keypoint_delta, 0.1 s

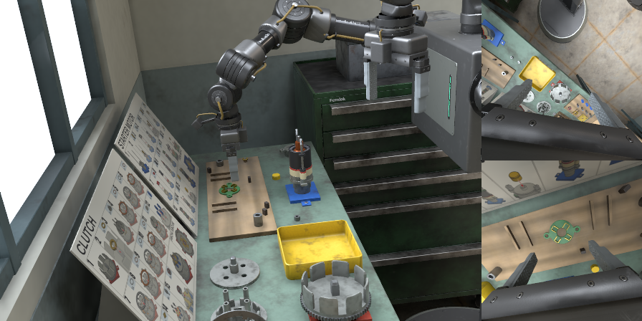R -79 611 1408, 1 100 0, -3 0 100, 100. L 253 330 1013, 0 100 0, 53 0 -85, 110. Base. Camera 1490, -4 39 92, 99 10 0

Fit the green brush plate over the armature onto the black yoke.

R481517504498500500498500500 L500500500 B500500500
